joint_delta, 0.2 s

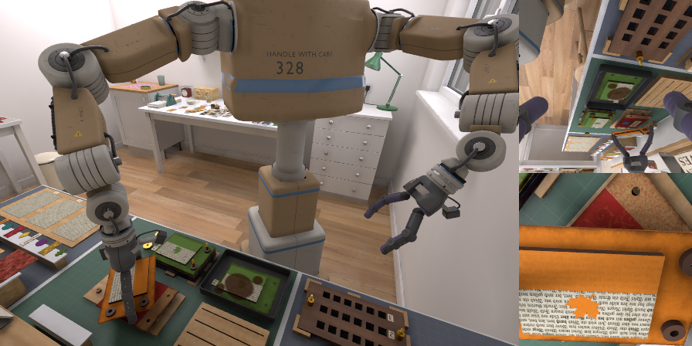R joints 55 64 -96 79 -50 -8 101, 296 -501 58, 0 -1 -100, 100 4 0, 126, tips 0 -82 141, 0 80 142. L joints 88 9 -127 67 -27 37 -38, 413 35 196, -21 -53 -82, 93 -38 0, 95, tips 0 56 146, 0 -55 147. Torso joints 670. Base. Camera 735 -343 560, -84 26 -48, 29 96 1

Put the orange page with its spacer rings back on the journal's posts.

R505520492570498469448500t500525508i500462509 L500500500499500500500501t500500500i500500500 B500500500
